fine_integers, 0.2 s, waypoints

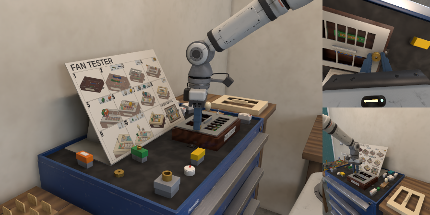R 481 92 63, 0 0 -100, -42 91 0, 23. Camera 48 828 389, 59 -75 -30, -78 -62 1
48136,9169,6334,6819,-30631,-15,2254

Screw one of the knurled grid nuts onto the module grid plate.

48180,9164,6316,10501,-29570,-8,3154
